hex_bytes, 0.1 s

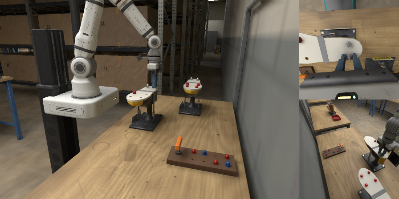R 28 246 1036, 0 100 0, 28 0 96, 22. Camera 442, 0 30 95, 100 0 0

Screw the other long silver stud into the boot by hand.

7FA8017F67FC800539CCD
